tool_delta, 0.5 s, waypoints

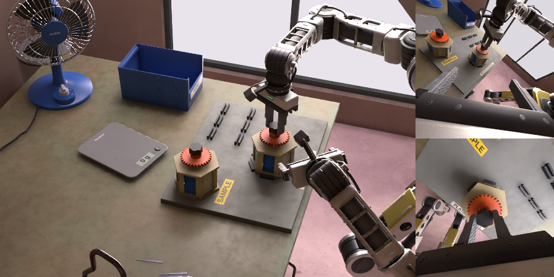R 176 1151 1480, 0 100 0, -65 0 76, 33. L 218 1020 1185, -7 50 87, 96 -21 20, 110. Base. Camera 2006, 0 63 78, 100 1 0

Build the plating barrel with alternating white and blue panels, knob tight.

R500500503500500627490 L500499500 B500500500
